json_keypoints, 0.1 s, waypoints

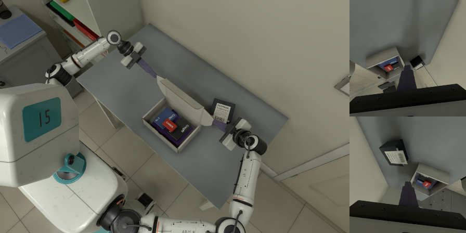R 587 -249 1004, 28 69 -67, -95 9 -30, 0. L 619 145 1004, 16 -72 -68, 95 -8 31, 0. Base. Camera 146 -348 1932, 34 26 -90, 61 -79 0
{"right": {"points": [553.7, -331.7, 1084.4, 596.2, -250.3, 1006.6, 577.2, -248.6, 1000.5]}, "left": {"points": [599.4, 231.0, 1085.3, 628.3, 144.0, 1007.2, 609.3, 145.5, 1001.1]}, "base": [0.0, 0.0, 0.000]}

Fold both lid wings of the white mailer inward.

{"right": {"points": [551.3, -326.6, 1085.8, 593.3, -245.0, 1007.8, 574.4, -243.5, 1001.7]}, "left": {"points": [595.8, 226.6, 1085.7, 624.6, 139.5, 1007.7, 605.7, 141.2, 1001.5]}, "base": [0.5, 0.1, 0.000]}
